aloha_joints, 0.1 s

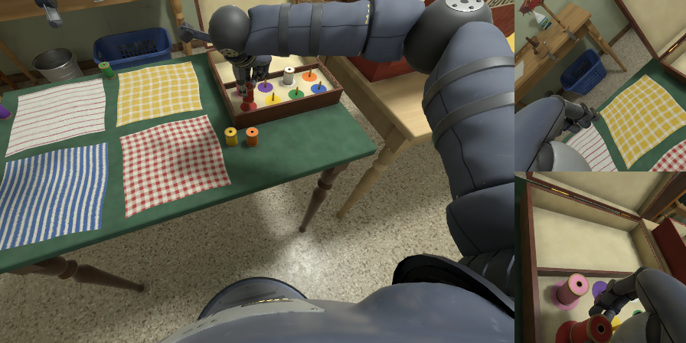R joints 94 22 -98 89 -123 89 -81, 621 -95 901, 0 0 -100, 87 -50 0, 24, tips 15 28 124, 23 66 125, 6 67 125, -10 43 56, -22 42 51. L joints 125 43 -94 98 88 -85 55, 558 177 1152, 0 0 -100, -100 0 0, 96, tips 15 12 123, 21 -106 124, 4 -106 125, -13 -107 122, -28 -104 102. Torso joints 609. Base. Head -12 58. Camera 118 -14 1306, 52 -11 -85, -21 -98 0
[2.181, 0.744, -1.646, 1.703, 1.532, -1.476, 0.962, 1.00, 0.015, 0.012, 0.123, 0.021, -0.106, 0.124, 0.004, -0.106, 0.125, -0.013, -0.107, 0.122, -0.028, -0.104, 0.102, 1.648, 0.384, -1.716, 1.559, -2.139, 1.553, -1.407, 0.25, 0.015, 0.028, 0.124, 0.023, 0.066, 0.125, 0.006, 0.067, 0.125, -0.010, 0.043, 0.056, -0.022, 0.042, 0.051, 0.609, 0.000, 0.000, 0.000, -0.209, 1.012]

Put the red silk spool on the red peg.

[2.181, 0.744, -1.646, 1.703, 1.532, -1.476, 0.962, 1.00, 0.015, 0.012, 0.123, 0.021, -0.106, 0.124, 0.004, -0.106, 0.125, -0.013, -0.107, 0.122, -0.028, -0.104, 0.102, 1.633, 0.382, -1.726, 1.557, -2.153, 1.540, -1.398, 0.09, 0.016, 0.039, 0.121, 0.022, 0.060, 0.123, 0.006, 0.060, 0.123, -0.010, 0.043, 0.056, -0.022, 0.042, 0.051, 0.609, 0.000, 0.000, 0.000, -0.207, 1.011]
